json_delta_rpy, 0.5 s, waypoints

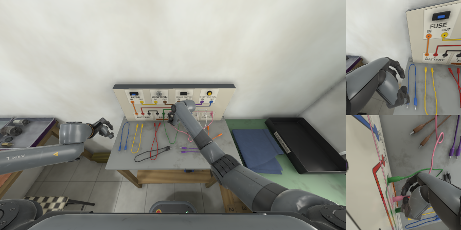R 654 30 79, 57 71 -41, -45 -15 -88, 0, tips 14 41 106, 25 55 109, 6 45 64, -14 43 57. L 466 329 168, 12 -36 -93, -82 -57 11, 10, tips 17 -28 107, 26 -65 109, 6 -44 75, -13 -40 67. Base. Head 0 49. Camera 125 0 699, 66 0 -75, 0 -100 0

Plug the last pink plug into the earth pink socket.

{"right": {"position": {"x": 4.0, "y": -0.4, "z": 1.2}, "rotation": {"roll": 0.0, "pitch": -0.6, "yaw": -0.1}, "thumb": {"thumb_x": 3.6, "thumb_y": -2.4, "thumb_z": 0.0}, "index": {"index_x": 0.0, "index_y": -1.9, "index_z": -2.9}, "middle": {"middle_x": 0.0, "middle_y": -0.5, "middle_z": 4.5}, "ring": {"ring_x": 0.0, "ring_y": -2.0, "ring_z": 4.0}}, "left": {"position": {"x": -5.2, "y": -8.9, "z": -8.3}, "rotation": {"roll": 1.0, "pitch": 0.5, "yaw": -0.3}, "grip": 0.10, "thumb": {"thumb_x": 0.0, "thumb_y": -0.3, "thumb_z": 0.7}, "index": {"index_x": -0.2, "index_y": 0.3, "index_z": -0.1}, "middle": {"middle_x": 0.0, "middle_y": -0.1, "middle_z": -0.5}, "ring": {"ring_x": -0.2, "ring_y": 0.0, "ring_z": -0.2}}, "base": {"forward": 0.3, "left": 0.0, "turn_left": 0.0}, "head": {"pan": 0.1, "tilt": 0.0}}
